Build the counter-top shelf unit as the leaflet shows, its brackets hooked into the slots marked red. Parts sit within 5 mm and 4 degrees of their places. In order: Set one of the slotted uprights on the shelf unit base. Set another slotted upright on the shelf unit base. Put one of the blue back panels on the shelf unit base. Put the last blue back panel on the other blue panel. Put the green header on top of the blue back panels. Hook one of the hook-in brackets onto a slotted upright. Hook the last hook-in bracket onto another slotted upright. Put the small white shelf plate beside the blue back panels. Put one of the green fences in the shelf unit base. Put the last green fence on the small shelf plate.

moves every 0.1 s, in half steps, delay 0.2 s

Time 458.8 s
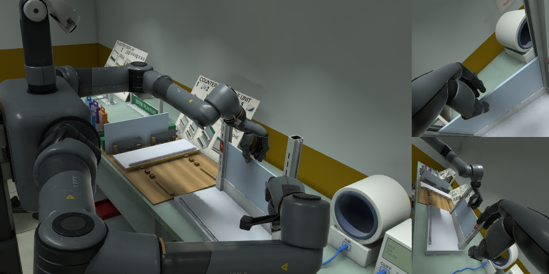C524 R539620427505587549506450587050t517513624i527580625m506580625r484580621e455592360 L536629520504600501408504461020t517472624i525434625m506435625r486435621e444589574

L388470532501546503500
L394480554500546504500
L401490569500546504500
L408498578500544504500e360486559
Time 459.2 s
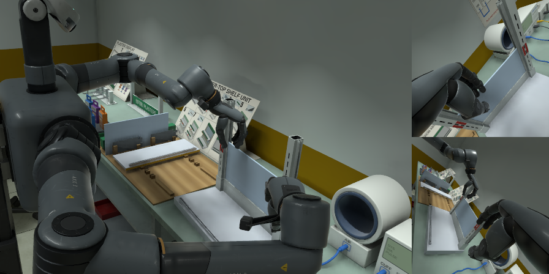C524 R538619427505587550506450586050t517513624i527580625m506580625r484580621e455592360 L515622524505600501401505488020t517472624i525434625m506435625r486435621e424587592

L412502585501542503500e358474539
L418504591501540503500e357476525
L422506596501536503500e365474508
L426510598499534502500e380464492
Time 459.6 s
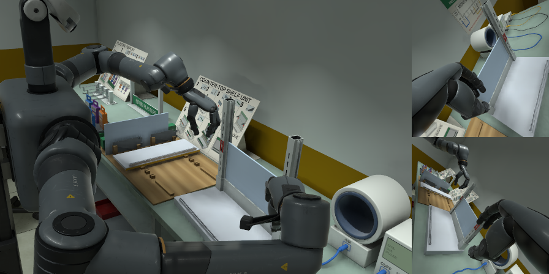C524 R538619427505587550506450586050t517513624i527580625m506580625r484580621e455592360 L494622545503600500403503524020t517472624i525434625m506435625r486435621e393583602

L429514600499532502500
L433514602501530503500
L433516602501530503500
L434518603501528503500
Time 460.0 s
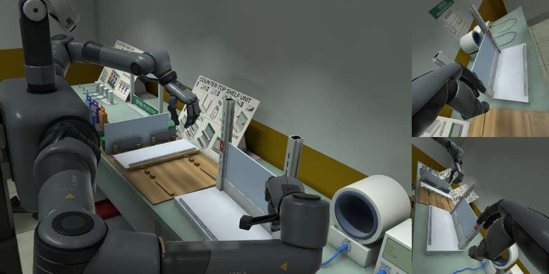C524 R538619427505587549506450587050t517513624i527580625m506580625r484580621e455592360 L480624563502600500411502545020t517472624i525434625m506435625r486435621e369576599

L436520604501526503500
L438522605501524503500
L438524605501522503500
L438526605501522503500
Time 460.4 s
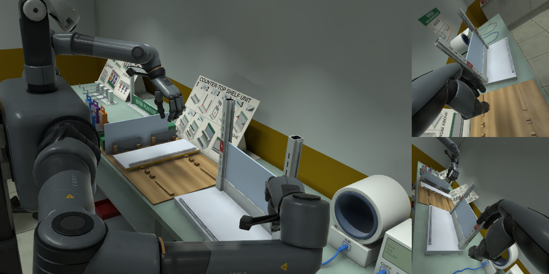C524 R538619427506587549506450587050t517513624i527580625m506580625r484580621e455592360 L465628588502600500423501564020t517472624i525434625m506435625r486435621e360572595

L438528605501520503500
L438530605501518503500
L438532605502516501500
L439532603502514501500
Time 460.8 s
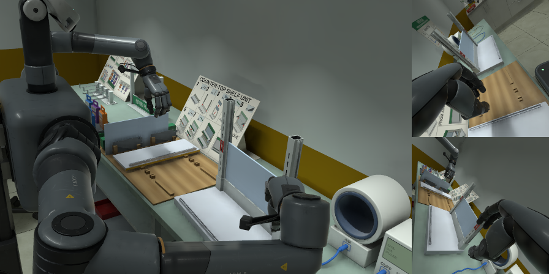C524 R538619427506587549506450587050t517513624i527580625m506580625r484580621e455592360 L452634611501600500434500575020t517472624i525434625m506435625r486435621e359573595

L441534600501512503500
L447532590501508503500
L455528573501506503500e523518512
L466520554502504501500
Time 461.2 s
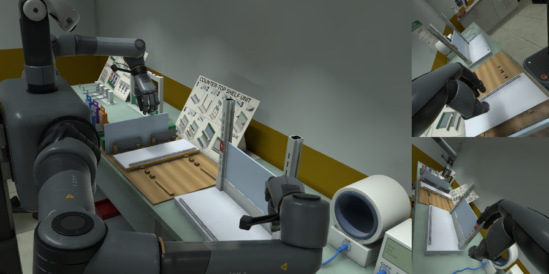C524 R538619427506587549506450587050t517513624i527580625m506580625r484580621e455592360 L440641632501600500441500581020t517472624i525434625m506435625r486435621e363578597

L480510534502504501500
L490506517
L497502505500500500500
hold
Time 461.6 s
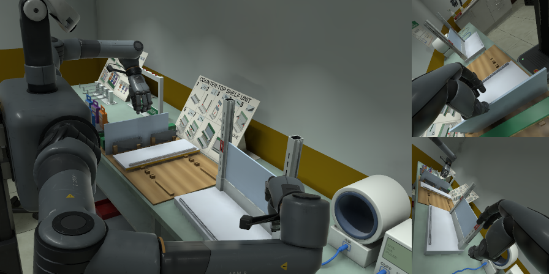C524 R538619427506587549506450587050t517513624i527580625m506580625r484580621e455592360 L435644641500600500443500582020t517472624i525434625m506435625r486435621e366581599

L500500500
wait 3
L503500499
hold
hold
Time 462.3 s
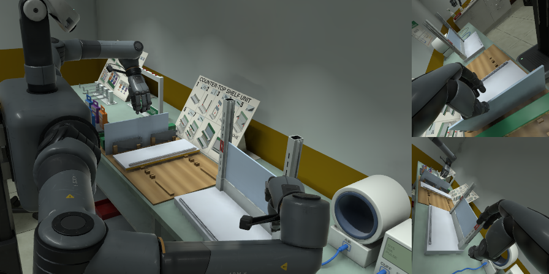C524 R538619427506587549506450587050t517513624i527580625m506580625r484580621e455592360 L435644641501600500443500582020t517472624i525434625m506435625r486435621e366581599

hold
L500506500
L500514500
L500524500
L500532500498502499500
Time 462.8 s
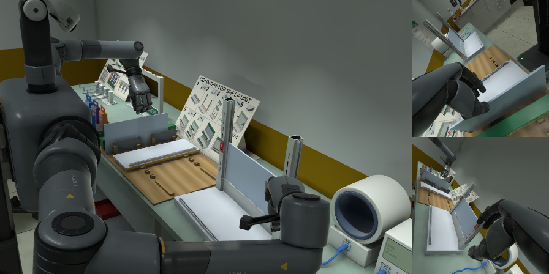C524 R538619427506587549506450587050t517513624i527580625m506580625r484580621e455592360 L435645641501600500443500582020t517472624i525434625m506435625r486435621e367581599

L498538499
L500538500500500500500
L500534500
L498528499
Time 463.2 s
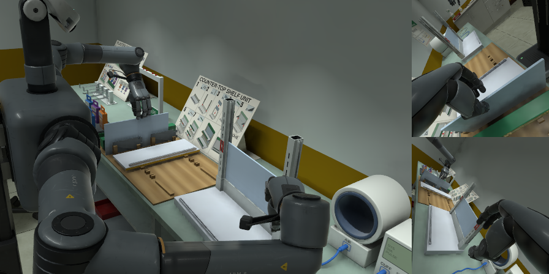C524 R539619427506587549506450587050t517513624i527580625m506580625r484580621e455592360 L435652641501600499444501583020t517472624i525434625m506435625r486435621e368584600

L500514500
hold
hold
Lt500497500i500504500m500503500r500503500
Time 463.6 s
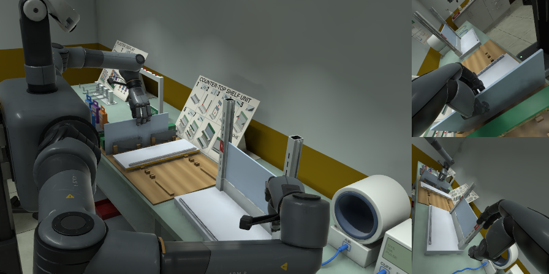C524 R538619427506587549506450587050t517513624i527580625m506580625r484580621e455592360 L435657641501600500444501583020t517472624i525434625m506435625r486435621e368586600

Lt500494500i499507500m500505500r500505500
Lm500505500r500505500
Lt500495500i499507499m500505500r500505500
Lt500495500i499507499m500505500r500505500
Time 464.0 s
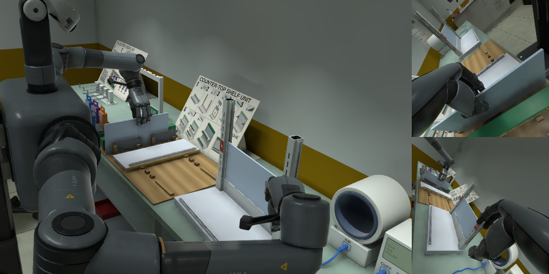C524 R538619427506587549506450587050t517513624i527580625m506580625r484580621e455592360 L435657641501600500444501583011t517467624i525440625m506439625r486439621e368586600

Li499506500m500505500r500505500
Lt500495500i500505500m500505500r500505500
Lt500498500i500501500m500501500r501506500
Lt501485495i499508496m500503498r501506500
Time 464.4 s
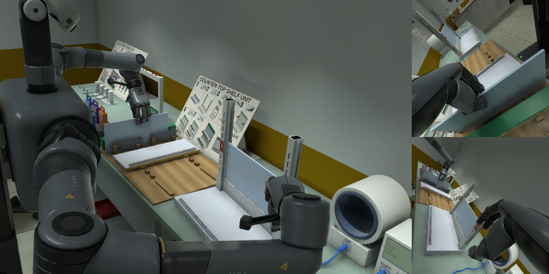C524 R538619427506587549506450587050t517513624i527580625m506580625r484580621e455592360 L435657641501600500444501583002t517464624i524446626m506445625r487445621e368586600

Lt503472488i499515493m500506496r500504498
Lt505464481i498520490m500509495r501507497
Lr501508496
L500500500t506465482i498521490m500510496r501507497
hold
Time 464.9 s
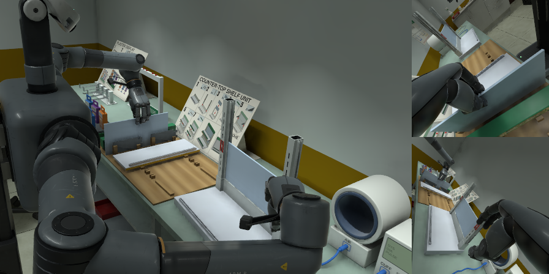C524 R538619427506587549506450587050t517513624i527580625m506580625r484580621e455592360 L435657641501600500444501583000t516462624i524446625m506446624r487446622e368586600

hold
Lm500509495
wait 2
L500492500
L500480500
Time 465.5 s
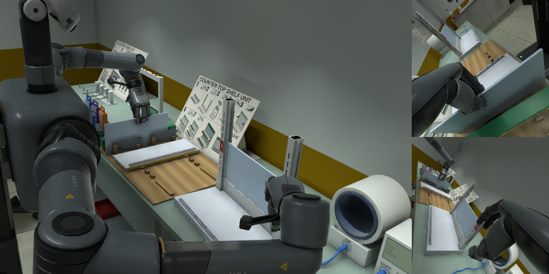C524 R538619427506587549506450587050t517513624i527580625m506580625r484580621e455592360 L435657641501600500444501583000t517462624i524447625m506446624r487447622e368586600

L500462500
L499448497
L500434496
L506426494500498500500
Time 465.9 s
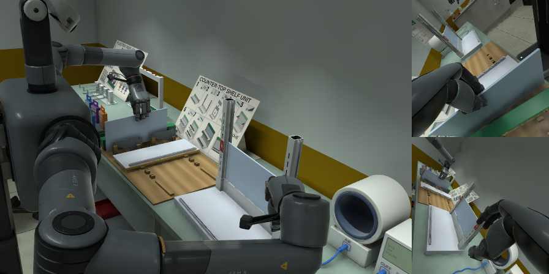C524 R538619427506587549506450587050t517513624i527580625m506580625r484580621e455592360 L435648641501600500444501583000t517462624i524446625m506446624r487447621e367583599

L524424470500492500500
L543428444500488500500
L555430426498484499500
L561430420498482499500
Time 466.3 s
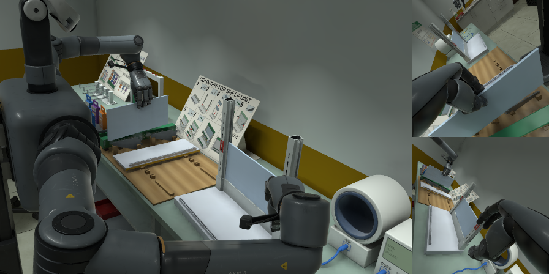C524 R538619427506587549506450587050t517513624i527580625m506580625r484580621e455592360 L441632632501600500438500579000t517461624i524446625m506447624r487448621e363577597

L561432420498482499500
L563432421498482499500
L560434422500482500500
L560432422500482500500
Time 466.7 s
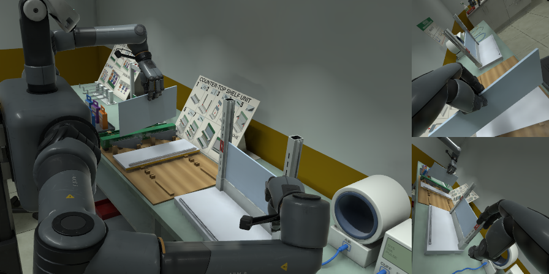C524 R539619427505587549506450587050t517513624i527580625m506580625r484580621e455592360 L453619617501600500429501571000t517461624i524446625m506447624r487448621e361572595

L561432420498480499500
L561432420498478499500
L562432423498476499500e525496508
L562432423498474499500e536494510
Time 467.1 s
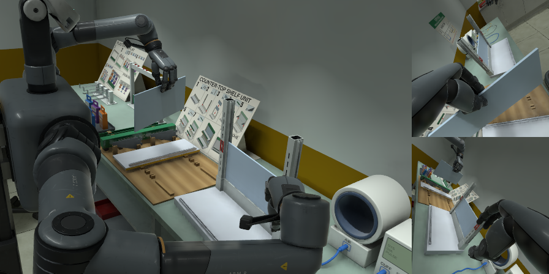C524 R539619427506587549506450587050t517513624i527580625m506580625r484580621e455592360 L466605599500600500419500559000t517461624i524446625m506447624r487448621e363571596

L563432421500474500500
L563432421500474500500
L563434421499472497500i498523489m500508497
L563436421499472497500
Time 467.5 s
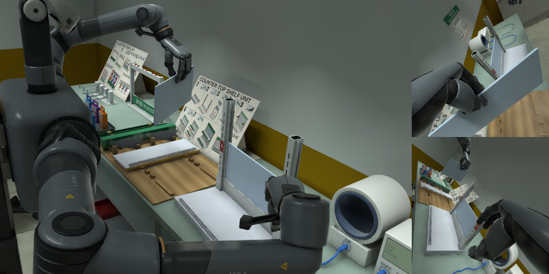C524 R538619427506587549506450587050t517513624i527580625m506580625r484580621e455592360 L480590582500600500409500542000t517461624i524446625m506447624r487448621e375571599

L565436422498472499500
L567436421498470499500e594472490
L568440420500468500500e596464480
L568442420500468500500e600462468
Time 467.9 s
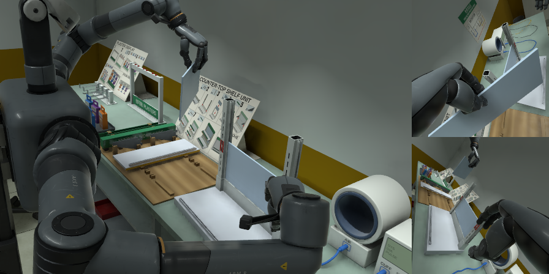C524 R538619427506587549506450587050t517513624i527580625m506580625r484580621e455592360 L494576564500600499402500521000t517462624i524446625m506447625r487448621e394568598

L571446419501466498500e597460458
L576450419501464498500e596454443
L579458421500464500500e595454430
L584468422500464500500e593458418
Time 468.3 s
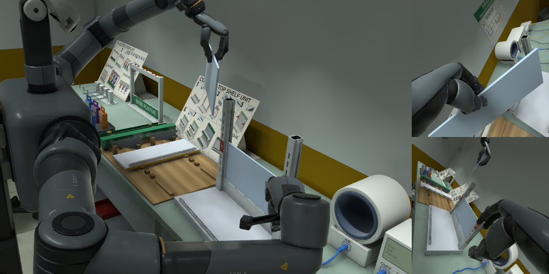C524 R539619427506587549506450587050t517513624i527580625m506580625r484580621e455592360 L512563544500600500400500492000t517461624i524446625m506447625r487448621e416558589

L588480422501464498500e587466408
L589494425501464498500e581474399
L581506438499468497500e568486405
L568514452499474497500e553496418
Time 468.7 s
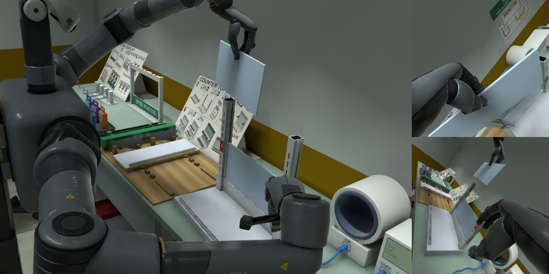C524 R539620427506587549506450587050t517513624i527580625m506580625r484580621e455592360 L528560529500600500405500468000t517461624i524446625m506447625r487448621e435550568

L549516468500482500500e535502437
L531512483500490500500
L515506495
hold
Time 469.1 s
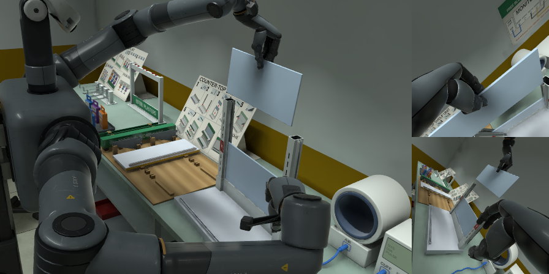C524 R539620427505587549506450587050t517513624i527580625m506580625r484580621e455592360 L540563520500600500411500455000t517461624i524446625m506447625r487448621e444550553

hold
hold
hold
hold
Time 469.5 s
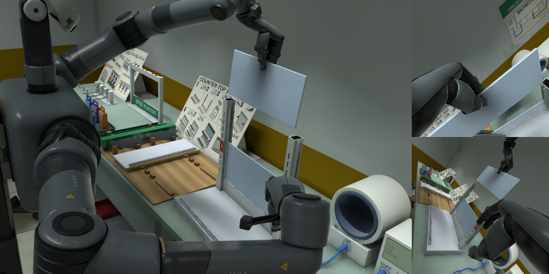C524 R539619427505587549506450587050t517513624i527580625m506580625r484580621e455592360 L540563520500600500411500455000t517461624i524446625m506447625r487448621e445550552

L497500501502502497500
L495504501503506495500
L494508503503508495500
L495510501503508495500
L497512501502506497500
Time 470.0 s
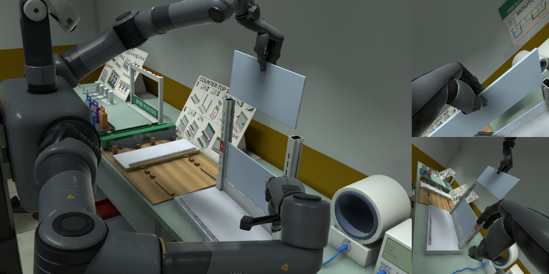C524 R539620427505587549506450587050t517513624i527580625m506580625r484580621e455592360 L540564520503600502410503457000t517461624i524446625m506447625r487448621e443551556

L498510499
L498504499
hold
hold
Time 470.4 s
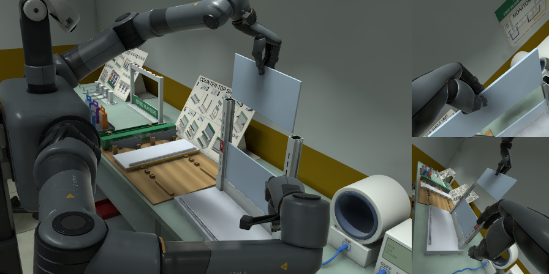C524 R539620427505587549506450587050t517513624i527580625m506580625r484580621e455592360 L540567520505600503408506461000t517461624i524446625m506447625r487448621e443552558

hold
hold
hold
L497498501
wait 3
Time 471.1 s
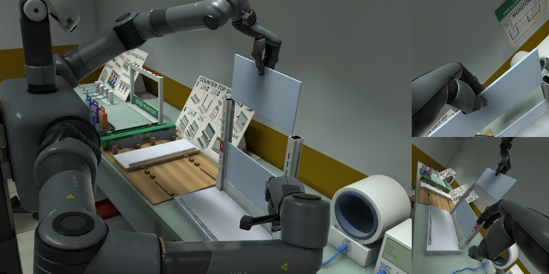C524 R539620427505587549506450587050t517513624i527580625m506580625r484580621e455592360 L539567521505600503408506461000t517461624i524446625m506447625r487448621e443552559

L498498499
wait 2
Lt506466482i498524488
L500500500
L501502498503500499500
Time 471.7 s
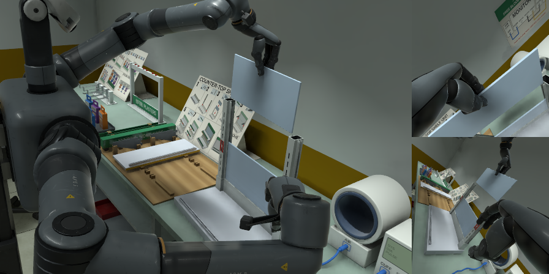C524 R539620427505587549506450587050t517513624i527580625m506580625r484580621e455592360 L539567521505600503408506461000t517462624i524446625m506447625r487448621e443552559

L500506500
L498508499
L498508499
L502504497
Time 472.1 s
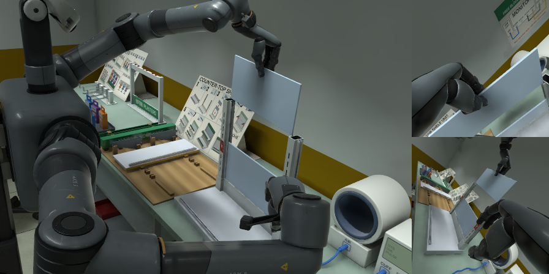C524 R539620427505587549506450587050t517513624i527580625m506580625r484580621e455592360 L540568520505600504408506461000t517461624i524446625m506447625r487448621e443553559

L503502495
L502502497
L501504498
hold
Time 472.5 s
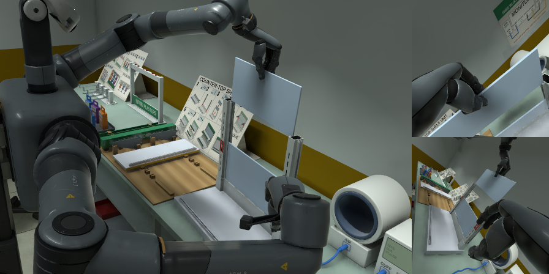C524 R539620427505587549506450587050t517513624i527580625m506580625r484580621e455592360 L540569520505600504408506461000t517461624i524446625m506447625r487448621e443553558

L498500499
L497500498
hold
L497500501
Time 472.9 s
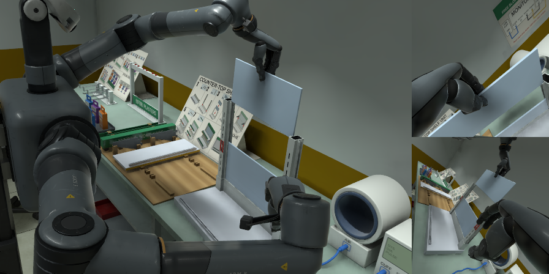C524 R539619427505587549506450587050t517513624i527580625m506580625r484580621e455592360 L540570519505600504408506461000t517461624i524446625m506447625r487448621e444553559

L498502503
L497506505498500499500
L496508507497500498500
L496506507497500498500
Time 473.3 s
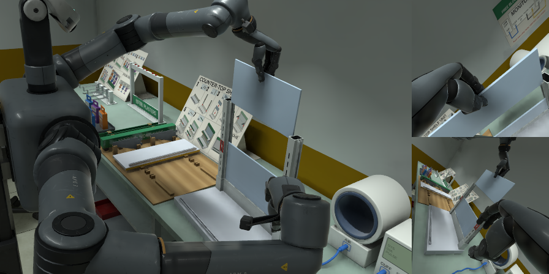C524 R539620427505587549506450587050t517513624i527580625m506580625r484580621e455592360 L540571520505600503408506461000t517461624i524446625m506447625r487448621e443554560

hold
L497500501498500499500
hold
hold
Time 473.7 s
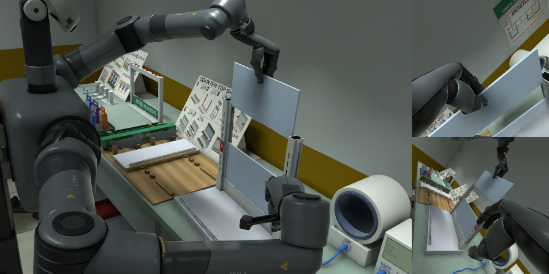C524 R539619427505587549506450587050t517513624i527580625m506580625r484580621e455592360 L540572521507600501408507461000t517461624i524446625m506447625r487448621e443555562

L498508499
L500520500
L499538502e500512512
L499554502e497516517
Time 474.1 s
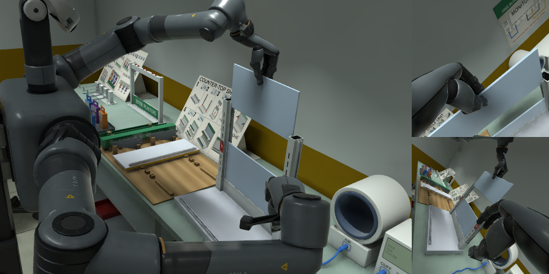C524 R539619427505587549506450587050t517513624i527580625m506580625r484580621e455592360 L540576520507600501408507461000t517461624i524446625m506447625r487448621e443556563

L500572500e499524521
L498580499e502530520
L497584501e502534520
L497580501e500534519
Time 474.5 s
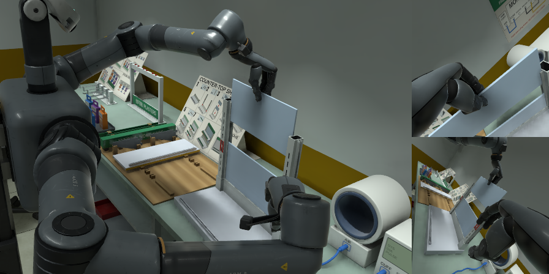C524 R539620427505587549506450587050t517513624i527580625m506580625r484580621e455592360 L540592521507600501408507461000t517461624i524446625m506447625r487448621e443561567

L498556499e503524511
L498532499e501514505
L498516499e501506503
L498508499
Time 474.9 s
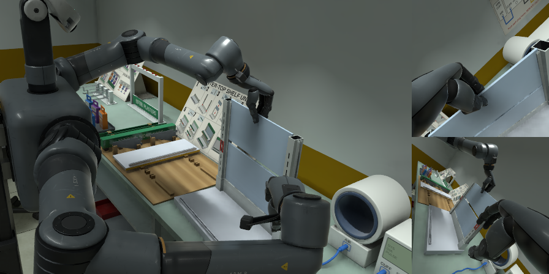C524 R539620427505587549506450587050t517513624i527580625m506580625r484580621e455592360 L540604521507600501408507461000t517461624i524446625m506447625r487448621e443567570

hold
L499500502
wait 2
L499502502t502482493i499513494m500504498r500502499
Lt500499500i500501500m500501500r500501500
Lt500501500i500499500m500499500r500499500
Lt500501500i500498500m500498500r500498500
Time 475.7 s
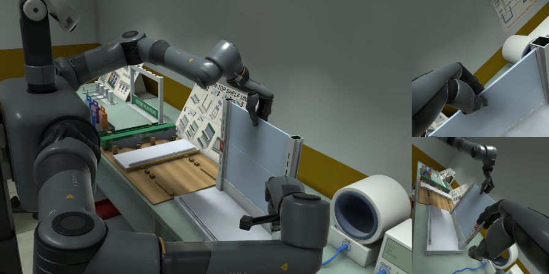C524 R538619427506587549506450587050t517513624i527580625m506580625r484580621e455592360 L540604521507600501408507461000t517463624i524446625m506447625r487448621e443567570

Lt500501499i500498499m500497499r500497500
Lt500502500i500497500m500497500r500497500
Lt500508499i501491499m500492500r499492500
Lt500508500i501491500m500491500r499492499
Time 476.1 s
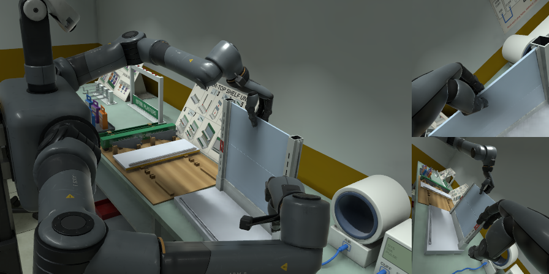C524 R539620427506587549506450587050t517513624i527580625m506580625r484580621e455592360 L540604521507600501408507461006t517465624i524442625m506443625r487445621e443567570

Lt500505500i501494500r499491500
Li500498500m500497500
hold
hold
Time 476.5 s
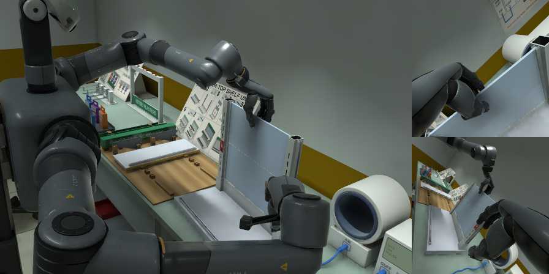C524 R539619427506587549506450587050t517513624i527580625m506580625r484580621e455592360 L540604521507600501408507461020t517472624i525435625m506435624r486435621e443567570

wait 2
L498490499
L498478499
L497462501
L490450506500496500500t500502500i500498500m500497500r500498500
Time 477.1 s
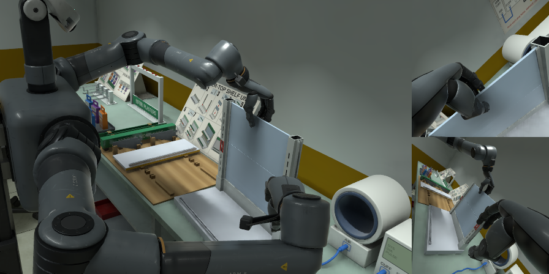C524 R539619427505587549506450587050t517513624i527580625m506580625r484580621e455592360 L539602521507600501408507461020t517472624i525435625m506435624r486435621e443566570

L465444532500482500500t500508500i501492500m500492500r499492500
L439448564499466502500t500512500i501489500m500488500r499489500e458468531
L423460582499460502500i501491500m500491500r499491500e445470542
L417478590501458503500e442482547
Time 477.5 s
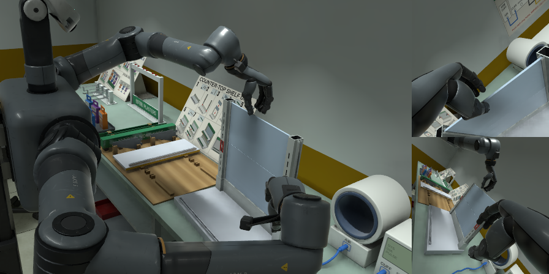C524 R539620427505587550506450586050t517513624i527580625m506580625r484580621e455592360 L532591528506600502414506449034t517478624i526428625m506428625r485428621e438561573

L417496593501460503500e438494549
L419510594501460503500e434500549
L421522595498460503500e433506546
L422528593498462503500e431508543
